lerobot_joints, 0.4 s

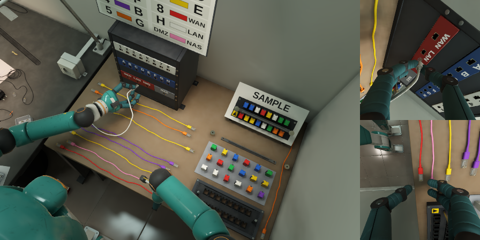R joints 89 78 -104 127 80 -59 68, 339 -270 62, -1 0 -100, 100 2 -1, 31, tips 0 -25 145, 12 23 146, -12 23 147. L joints 44 23 -41 88 -14 -38 -90, 654 38 125, 92 -30 -24, 36 47 81, 12, tips 0 7 145, 12 -11 143, -12 -33 147. Torso joints 480. Base. Camera 159 -394 1171, 40 17 -90, 46 -89 3
{"right_j1.pos": 89.3, "right_j2.pos": 77.9, "right_j3.pos": -104.1, "right_j4.pos": 126.5, "right_j5.pos": 79.6, "right_j6.pos": -59.4, "right_j7.pos": 67.6, "right_grip.pos": 24, "right_thumb_x.pos": 0.0, "right_thumb_y.pos": -24.6, "right_thumb_z.pos": 145.4, "right_index_x.pos": 11.5, "right_index_y.pos": 23.1, "right_index_z.pos": 146.2, "right_middle_x.pos": -11.5, "right_middle_y.pos": 23.1, "right_middle_z.pos": 146.5, "left_j1.pos": 43.9, "left_j2.pos": 23.4, "left_j3.pos": -40.7, "left_j4.pos": 88.1, "left_j5.pos": -14.4, "left_j6.pos": -38.3, "left_j7.pos": -89.9, "left_grip.pos": 9, "left_thumb_x.pos": 0.0, "left_thumb_y.pos": 6.7, "left_thumb_z.pos": 144.9, "left_index_x.pos": 11.5, "left_index_y.pos": -11.3, "left_index_z.pos": 143.5, "left_middle_x.pos": -11.5, "left_middle_y.pos": -32.6, "left_middle_z.pos": 146.9, "t1.pos": 480.0, "forward.pos": 0.0, "left.pos": 0.0, "turn_left.pos": 0.0}

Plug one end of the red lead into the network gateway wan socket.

{"right_j1.pos": 86.3, "right_j2.pos": 73.8, "right_j3.pos": -104.4, "right_j4.pos": 124.4, "right_j5.pos": 75.8, "right_j6.pos": -57.8, "right_j7.pos": 70.6, "right_grip.pos": 17, "right_thumb_x.pos": 0.0, "right_thumb_y.pos": -19.6, "right_thumb_z.pos": 145.4, "right_index_x.pos": 11.5, "right_index_y.pos": 19.1, "right_index_z.pos": 146.2, "right_middle_x.pos": -11.5, "right_middle_y.pos": 18.1, "right_middle_z.pos": 146.5, "left_j1.pos": 44.2, "left_j2.pos": 24.5, "left_j3.pos": -40.4, "left_j4.pos": 85.3, "left_j5.pos": -13.1, "left_j6.pos": -33.9, "left_j7.pos": -89.2, "left_grip.pos": 0, "left_thumb_x.pos": 0.0, "left_thumb_y.pos": -11.0, "left_thumb_z.pos": 135.8, "left_index_x.pos": 11.5, "left_index_y.pos": 11.1, "left_index_z.pos": 131.2, "left_middle_x.pos": -11.5, "left_middle_y.pos": -32.6, "left_middle_z.pos": 146.9, "t1.pos": 480.0, "forward.pos": 0.0, "left.pos": 0.1, "turn_left.pos": 0.0}
